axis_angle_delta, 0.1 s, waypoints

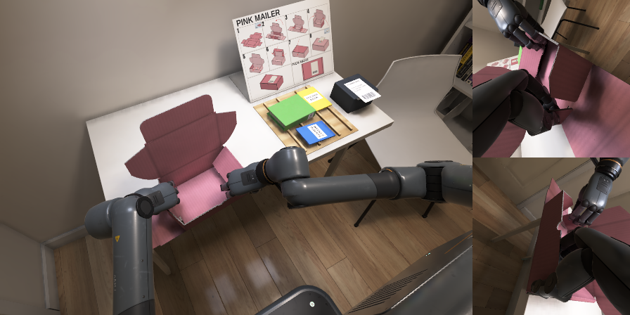R 490 38 827, 38 -13 -92, 29 96 -1, 37, tips 27 16 124, 26 69 125, 6 70 125, -13 41 61. L 564 243 828, 55 -1 -84, 2 100 0, 0, tips 17 -38 123, 24 -51 123, 6 -53 125, -13 -55 120. Base. Camera 167 225 1501, 52 -28 -81, -48 -88 0

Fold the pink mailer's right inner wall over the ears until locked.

right position: -0.9 0.5 -0.4; rotation: -0.90 -0.42 0.09 2.1; gripper: 2.3; thumb: -0.9 1.1 -0.1; index: 0.0 -0.3 0.0; middle: 0.0 -0.3 -0.1; ring: 0.0 0.0 0.0
left position: 0.4 0.4 -0.7; rotation: -0.11 0.68 0.72 1.7; gripper: 0.0; thumb: 0.7 -2.8 -1.3; index: -0.1 1.2 -0.6; middle: 0.0 1.3 -0.7; ring: 0.0 0.5 -0.2
base: 0.0 0.0 -0.1
